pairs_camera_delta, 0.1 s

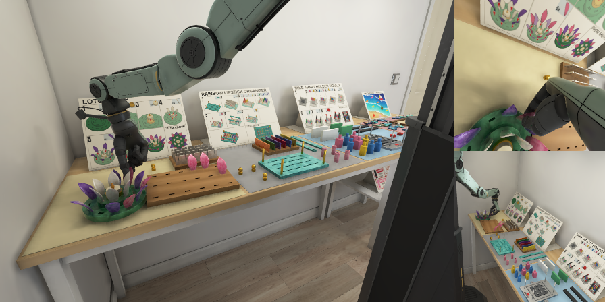R -313 68 676, 14 95 -27, 21 24 95, 0, tips 20 45 148, 22 64 150, 8 55 75, -14 52 67. Base. Camera 357, -2 -93 -36

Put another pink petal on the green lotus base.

position x=+0 y=+4 z=+1 rotation rx=+0.1 ry=+0.0 rz=+0.1 thumb thumb_x=+2 thumb_y=+11 thumb_z=-3 index index_x=+1 index_y=-10 index_z=-4 middle middle_x=+0 middle_y=+0 middle_z=+0 ring ring_x=+0 ring_y=+0 ring_z=+0 | base forward=+0 left=+0 turn_left=+0.0
